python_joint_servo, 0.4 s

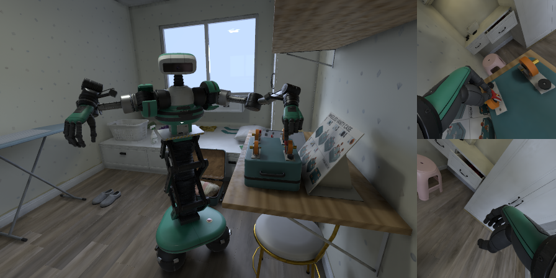R joints 132 98 -106 115 -114 86 -131, 421 -490 1117, 1 1 -100, 82 -57 0, 42, tips 15 18 125, 21 75 125, 4 76 125, -12 76 122, -28 78 109. L joints 81 41 -54 60 86 -70 -28, 662 269 1070, 6 -6 -100, -77 63 -8, 0, tips 14 -40 124, 17 -51 126, 6 -44 71, -10 -41 63, -22 -39 57. Torso joints 287. Base. Camera 1269 -364 1336, -87 38 -30, 42 91 -4
right.servo_j([2.300, 1.715, -1.855, 2.013, -1.995, 1.510, -2.284])
right.gripper.move(0.042)
right.move_thumb(0.015, 0.018, 0.125)
right.move_index(0.021, 0.075, 0.125)
right.move_middle(0.004, 0.076, 0.125)
right.move_ring(-0.012, 0.076, 0.122)
right.move_little(-0.028, 0.078, 0.109)
left.servo_j([1.413, 0.718, -0.939, 1.043, 1.499, -1.229, -0.483])
left.gripper.move(0.000)
left.move_thumb(0.014, -0.040, 0.124)
left.move_index(0.017, -0.051, 0.126)
left.move_middle(0.006, -0.044, 0.071)
left.move_ring(-0.010, -0.041, 0.063)
left.move_little(-0.022, -0.039, 0.057)
torso.move(0.287)
base.move(0.000, 0.000, 0.000)

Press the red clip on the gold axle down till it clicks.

right.servo_j([2.298, 1.701, -1.859, 2.003, -1.994, 1.507, -2.279])
right.move_thumb(0.015, 0.019, 0.124)
left.servo_j([1.392, 0.708, -0.943, 1.023, 1.497, -1.211, -0.501])
left.move_thumb(0.018, -0.069, 0.109)
left.move_index(0.023, -0.025, 0.110)
left.move_middle(0.007, -0.044, 0.068)
left.move_ring(-0.010, -0.041, 0.060)
left.move_little(-0.020, -0.040, 0.055)
